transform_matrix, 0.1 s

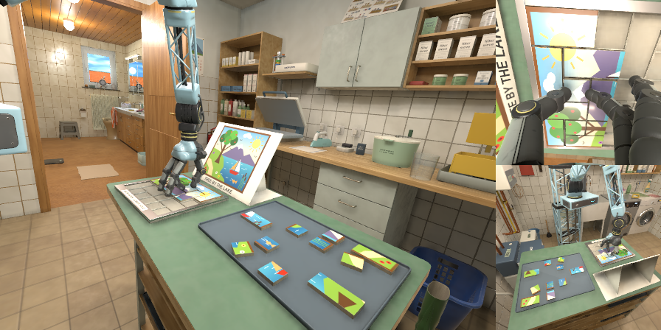R 646 -38 42, 0 0 -100, -97 25 0, 24, tips 0 -25 176, 30 95 176, 0 22 178, -30 95 176. Base. Camera 29 -651 363, 84 48 -26, 51 -86 8
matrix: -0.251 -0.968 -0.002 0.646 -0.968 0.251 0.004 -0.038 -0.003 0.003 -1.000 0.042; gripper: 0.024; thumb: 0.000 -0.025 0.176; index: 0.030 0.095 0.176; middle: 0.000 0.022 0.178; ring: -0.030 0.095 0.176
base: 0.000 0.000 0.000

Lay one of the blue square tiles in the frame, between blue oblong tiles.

matrix: -0.252 -0.968 -0.002 0.646 -0.968 0.252 0.003 -0.038 -0.003 0.003 -1.000 0.043; gripper: 0.009; thumb: 0.000 -0.026 0.175; index: 0.030 0.115 0.164; middle: 0.000 0.021 0.177; ring: -0.030 0.112 0.167
